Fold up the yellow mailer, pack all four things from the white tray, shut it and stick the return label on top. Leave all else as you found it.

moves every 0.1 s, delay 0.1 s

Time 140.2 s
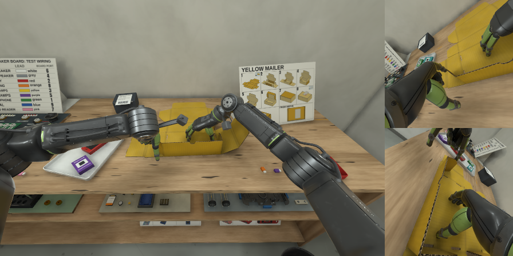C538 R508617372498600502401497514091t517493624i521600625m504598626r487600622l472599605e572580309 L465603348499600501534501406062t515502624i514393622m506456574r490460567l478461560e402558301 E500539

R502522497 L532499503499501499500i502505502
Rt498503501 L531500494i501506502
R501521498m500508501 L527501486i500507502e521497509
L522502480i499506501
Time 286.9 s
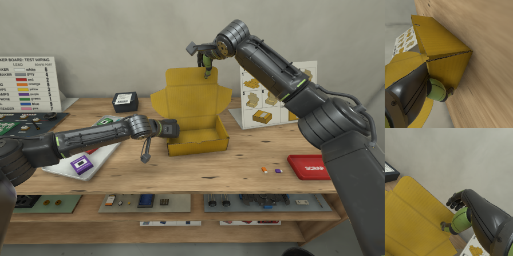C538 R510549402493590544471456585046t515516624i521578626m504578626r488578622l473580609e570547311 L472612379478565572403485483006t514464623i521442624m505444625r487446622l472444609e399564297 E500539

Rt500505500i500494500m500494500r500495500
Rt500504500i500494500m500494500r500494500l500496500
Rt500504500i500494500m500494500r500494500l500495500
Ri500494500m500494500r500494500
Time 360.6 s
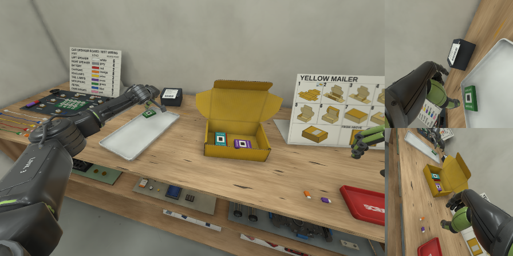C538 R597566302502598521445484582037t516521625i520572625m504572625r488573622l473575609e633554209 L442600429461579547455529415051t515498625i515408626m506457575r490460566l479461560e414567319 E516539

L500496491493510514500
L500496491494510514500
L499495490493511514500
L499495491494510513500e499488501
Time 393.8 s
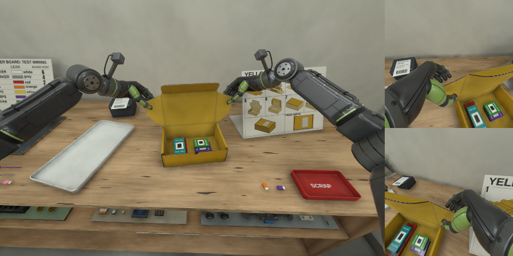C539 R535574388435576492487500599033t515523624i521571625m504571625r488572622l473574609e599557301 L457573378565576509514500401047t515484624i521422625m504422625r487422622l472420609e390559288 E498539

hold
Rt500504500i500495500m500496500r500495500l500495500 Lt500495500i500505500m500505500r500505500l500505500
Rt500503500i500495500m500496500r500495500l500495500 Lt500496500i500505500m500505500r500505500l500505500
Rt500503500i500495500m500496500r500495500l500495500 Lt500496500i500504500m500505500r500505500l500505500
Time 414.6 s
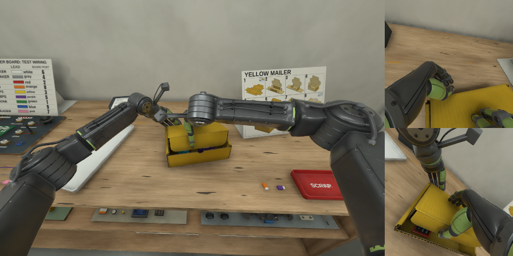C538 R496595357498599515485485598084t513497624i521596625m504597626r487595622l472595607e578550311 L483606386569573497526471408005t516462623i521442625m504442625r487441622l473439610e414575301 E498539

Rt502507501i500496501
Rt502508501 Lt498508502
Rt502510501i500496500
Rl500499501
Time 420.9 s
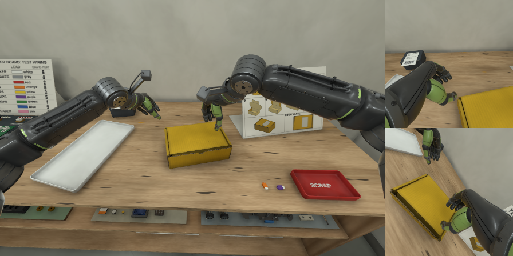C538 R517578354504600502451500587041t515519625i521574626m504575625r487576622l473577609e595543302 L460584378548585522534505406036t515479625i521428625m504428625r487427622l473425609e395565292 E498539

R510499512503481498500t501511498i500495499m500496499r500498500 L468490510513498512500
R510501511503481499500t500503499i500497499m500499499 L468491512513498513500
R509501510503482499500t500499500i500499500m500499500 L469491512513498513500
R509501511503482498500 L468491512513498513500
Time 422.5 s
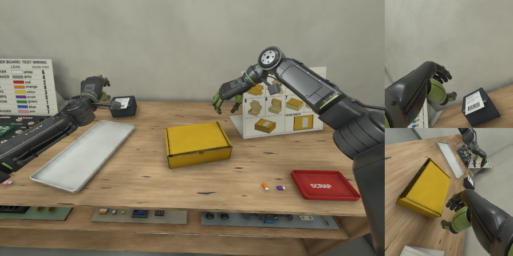C539 R533581377498597523400500493037t515521624i521573625m504572625r487573622l473576609e590553306 L406572400486557581510582444036t515479625i521428625m504428625r487427622l473425609e383571279 E498539

hold
hold
L501498499
hold
R501499500
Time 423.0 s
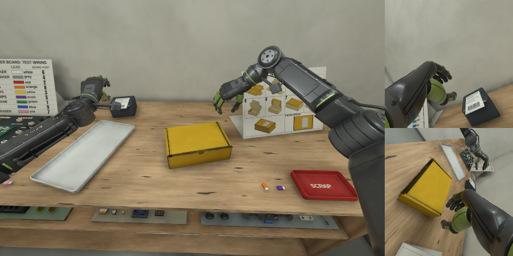C538 R534581378498597524401501490037t515521624i521573625m504572625r487573622l473576609e588552307 L406572400486557581510582444036t515479625i521428625m504428625r487427622l473425609e383571279 E498539

L502499500
R501499499
R501499499 L501498499
hold
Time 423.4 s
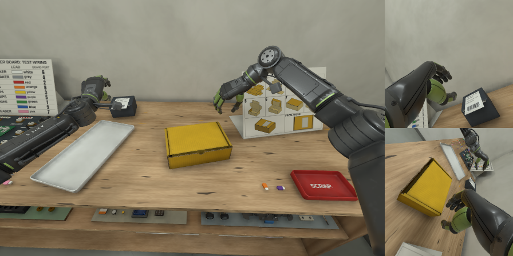C539 R534581378498597524401501490037t515521624i521573625m504572625r487573622l473576609e588552307 L407572400486557581510582444036t515479625i521428625m504428625r487427622l473425609e384571279 E498539

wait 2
Lt500504500i499495501m500504498r500501499
Lt500513502i498484502m500517487r501513493l501506499
Lt500525500i496474500m501526469r502529475l504523491
Lt500528498i495474497m502523460r503531456l506536469
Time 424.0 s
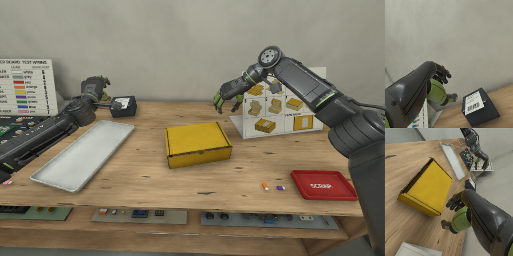C539 R534581378498597524401501490037t515521624i521573625m504572625r487573622l473576609e588552307 L407572400486557581510582444044t515487626i520417627m504440617r488435617l474429608e384571279 E498539

Lt500521497i496482496m502512467r502517458l504527458
Lr501505473l501511465
Lm500501493l500500481
Lt501501500m500499495r500500494
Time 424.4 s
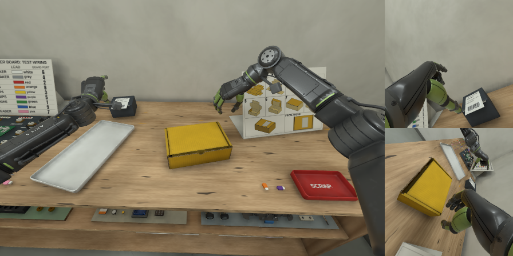C539 R534581378498597524401501490037t515521624i521573625m504572625r487573622l473576609e588552307 L406572400486557581510582444071t514512623i515394623m506457578r490461570l478461563e384571279 E498539

Ll501500496
hold
hold
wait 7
L502508484t499488501i500518502
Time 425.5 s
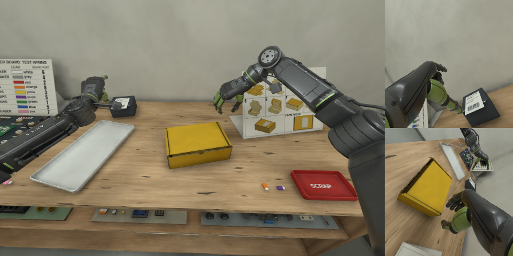C539 R534581378498597524401501490037t515521624i521573625m504572625r487573622l473576609e588552307 L406572400486557581510582444072t516512623i515394623m506456574r490460566l479461560e384571279 E498539

L503517474
L499517494500501499500t500487501i500516501
L495515523t500489500i500512500
L495525533500500500500t500489500i500512500e521512523
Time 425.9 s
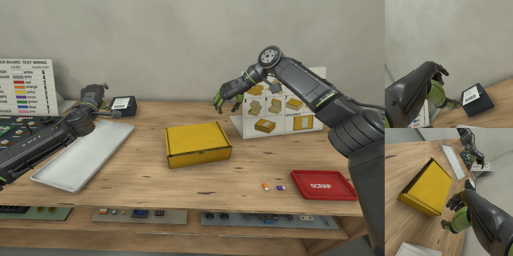C538 R534581378498597524401501490037t515521624i521573625m504572625r487573622l473576609e588552308 L407577396487557581510582444051t515500624i515412625m506456574r490460566l479461560e382574275 E498539

L496534528t500488500i500512500e522517519
L498523515t500489500i500505500e515513511
L499506503t500489500i500505500
Lt500498500i500505500
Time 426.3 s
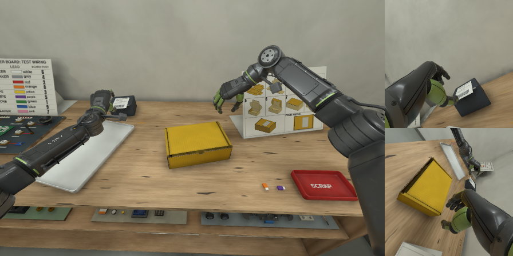C539 R534581378498597524401501490037t515521624i521573625m504572625r487573622l473576609e588552307 L404589407487558581510582443031t515487625i515425625m506456574r490460566l479461560e389579282 E498539

Lt501486498i502519496m500500498r500499498l500500498
Lt500499500i500503500m500500501r500499500l500501500
Lt501485497i501510497m500500499r500500498l500500499
L501502500t500503501i499490502m500500501r500500501l500500501
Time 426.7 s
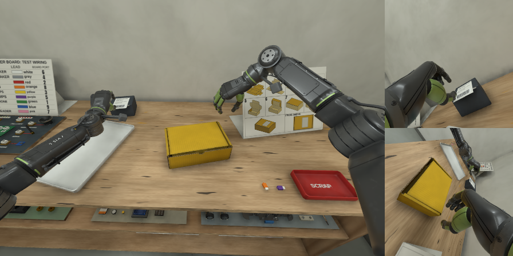C538 R534581378498597524401501490037t515521624i521573625m504572625r487573622l473576609e588552307 L404589407487557581510582444014t515476624i516438624m506456573r490459565l479461559e389579282 E498539

L499515505
L497528511500499500500r500500501
L497526514
L498517514
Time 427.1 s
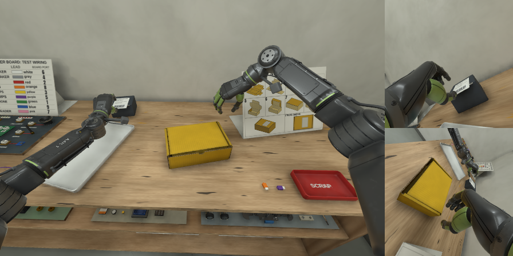C538 R534581378498597524401501490037t515521624i521573625m504572625r487573622l473576609e588552307 L403596410487558581511582443020t515478625i515428626m506456574r490460566l479461559e393583284 E498539

L498510513
L499507511
L499504506
hold
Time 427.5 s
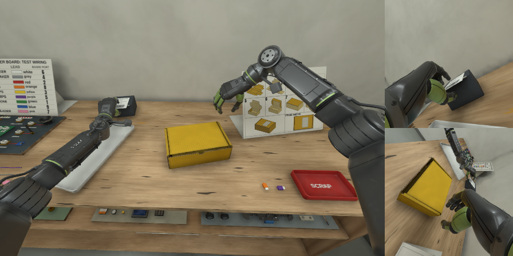C539 R534581378498597524401501490037t515521624i521573625m504572625r487573622l473576609e588552307 L402602416486558581511582443022t515479625i515428626m506456574r490460566l479461559e401587289 E498539

hold
hold
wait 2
L501498498
hold
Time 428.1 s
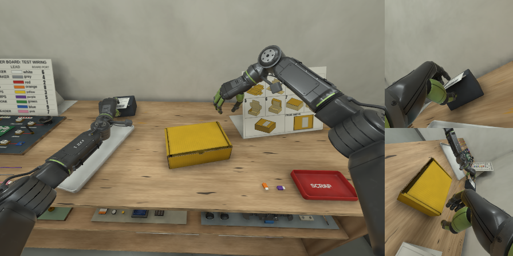C539 R534581378498597524401501490037t515521624i521573625m504572625r487573622l473576609e588552307 L402603417486558581511582444022t515479625i515428626m506456574r490460566l479461559e402588290 E498539

L500498498
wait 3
Lt500493500i500506500
hold
Lt500493500i500506500
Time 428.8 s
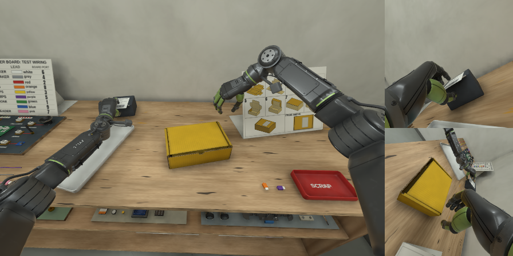C539 R534581378498597524401501490037t515521624i521573625m504572625r487573622l473576609e588552307 L402603417486558581511582444020t515478625i515429626m506456574r490460566l479461559e402588289 E498539

Lt500494500i500506500
Lt500495500i500506500
Lt499495500i500507500
Lt500495500i501507500
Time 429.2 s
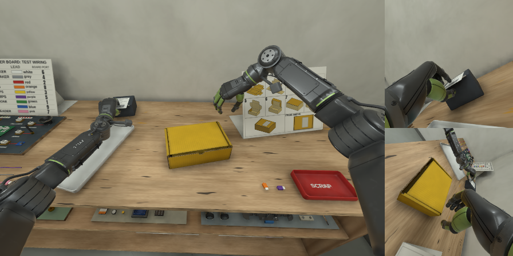C539 R534581378498597524401501490037t515521624i521573625m504572625r487573622l473576609e588552307 L402603417486558581511582444007t515469625i515437626m506456574r490460566l479461559e402588289 E498539

Lt500495500i501507500
Lt500494500i500504500
Lt500494499i500501499
Lt500494500
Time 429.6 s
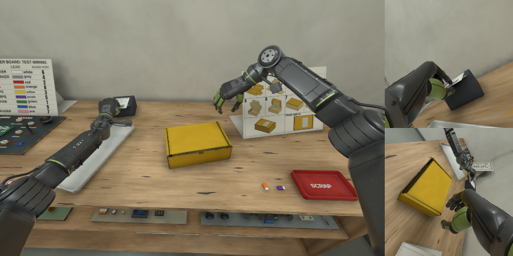C539 R534581378498597524401501490037t515521624i521573625m504572625r487573622l473576609e588552307 L402602417486557581511582444000t515463625i516442627m506456574r490460566l479461559e402588289 E498539

Lt500497499i501508498
Lt500495498i502514497m500500498r500500497l500500498
Lt500494497i502515496m500500497l501500497
Li502513496m500500497r500500497
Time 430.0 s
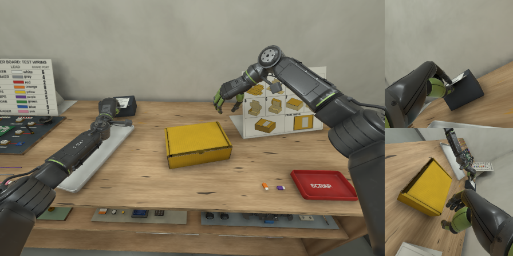C539 R534581378498597524401501490037t515521624i521573625m504572625r487573622l473576609e588552307 L402602417486557581511582444000t515460625i516443627m506456574r490460566l478461559e402588289 E498539

L500497500m500500497r500500497l501499497
L500492501m500500497r500500497
L500486503m500500497r500500497l500500498
L500483505500500501500m500500497r500500497l500500498
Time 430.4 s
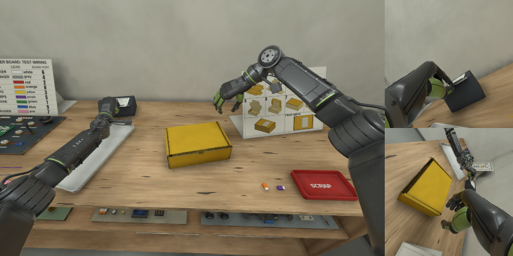C538 R534581378498597524401501490037t515521624i521573625m504572625r487573622l473576609e588552307 L402601417486557581511582444000t515459624i516446626m506456569r490460561l479460555e402587290 E498539

L500481507t501494498m500500497l500500498
L500478508m500500497r500499497l500499498
L499476509m500500497l500499498
L499476509e505479511
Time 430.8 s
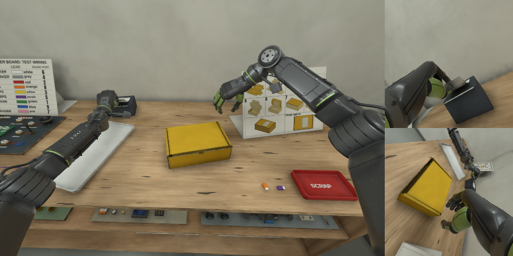C538 R534581378498597524401501490037t515521624i521573625m504572625r487573622l473576609e588552307 L401592421486557581510582444000t515459624i517448625m506456565r490459558l479460552e404580294 E498539

L499474508m500499498r499499499l500499499e505479510
L498471505
L501467502
L501463499r500499499
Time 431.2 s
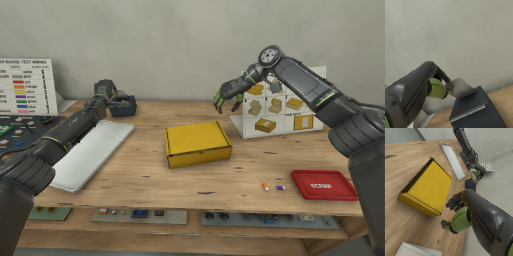C539 R534581378498597524401501490037t515521624i521573625m504572625r487573622l473576609e588552307 L401581425486557581510582444000t515459624i517448625m506455563r490458557l478459551e404571297 E498539

L501470497
L501485497
hold
hold
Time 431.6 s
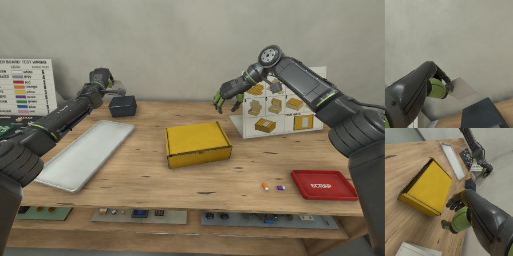C539 R534581378498597524401501490037t515521624i521573625m504572625r487573622l473576609e588552307 L401571425486557581510582444000t515459624i517448625m506455563r490458556l478458551e402565297 E498539

hold
hold
R501500499500500502500t500499500i500501500m500502500r500501500l500501500 L521498487
R501501500500500504500 L541498474e484502490
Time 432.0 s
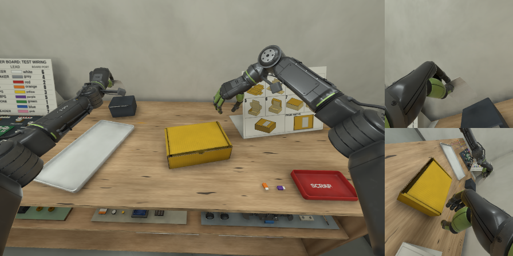C539 R534581378498597524401501490037t515521624i521573625m504572625r487573622l473576609e588552307 L401571425486557581510582444000t515459624i517448625m506455563r490458556l478458551e402566297 E498539

L549497469500499500500e487502490
L549496470e494502495
R501499499 L549498471e499503499
L548500472e503503502
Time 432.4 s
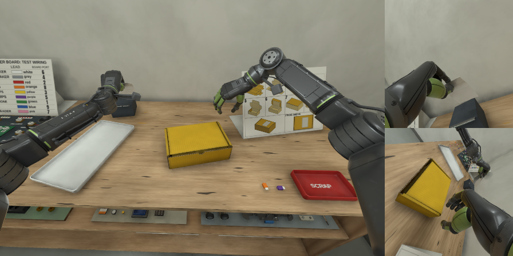C539 R534581378495597523401497490039t515520624i521573625m504574625r487574622l473576609e588553307 L423570412485557581511582444000t515459624i517448625m506455563r490458556l478459551e396567292 E498539

L548500472
L548498472
L549497472
L550498471500499500500e520503513
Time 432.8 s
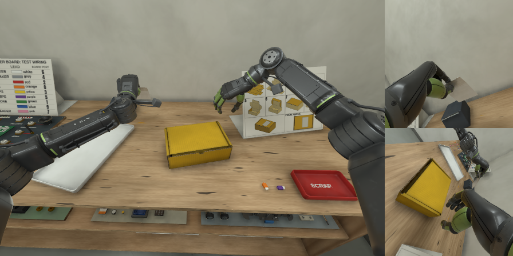C539 R534581378495597523401497490039t515520624i521573625m504574625r487574622l473576609e588553307 L444570400485557581511582444000t515459624i517448625m506455563r490458556l478459551e400569294 E498539

L549498471t502493498r500499500e521501513
L547498471e523502513
L547499471e527504514
L547500471e530505514
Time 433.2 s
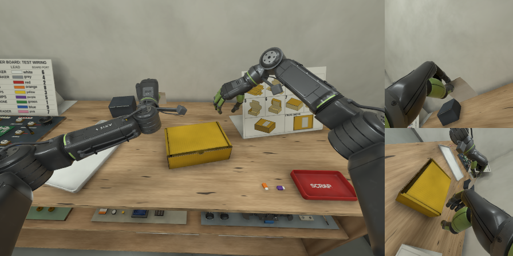C539 R534582378495597524401497490039t515520624i521573625m504574625r487574622l473576609e588554307 L465570387484557581511582444000t516459624i517448625m506455563r490457556l478458551e409571300 E498539

L547498469499499500500e534504514
L547496468e537502513
L548497469e540501512
L547498470e543501510
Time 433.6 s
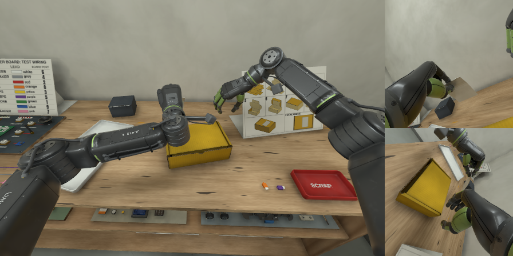C539 R534581378495597523401497490039t515520624i521573625m504574625r487574622l473576609e588553307 L484569376484558580512582444000t516459624i517448625m506455563r490457556l478458551e421571305 E498539

L547500471e545501508
L543501474500499499500
L526500484
L508499494500500500500
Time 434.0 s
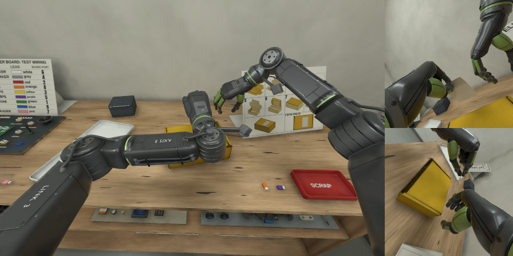C539 R534581378495597523401497490039t515520624i521573625m504574625r487574622l473576609e588553307 L506569363484558580513582444000t516459624i517448625m506455563r490457556l478458551e442572308 E498539

L498499499
R498499499
hold
hold
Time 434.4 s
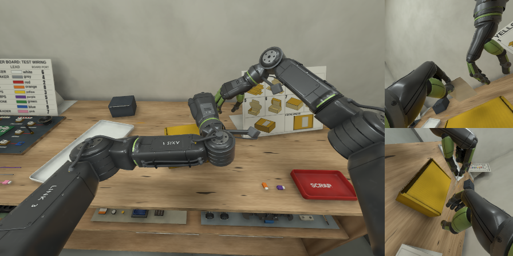C539 R534581378495597524401497490039t515520624i521573625m504574625r487574622l473576609e588553307 L506569362483558580513582444000t516459624i517448625m506455563r490457556l478458551e442572308 E498539

hold
hold
R498499498 L498499499
R497499498 L497500500
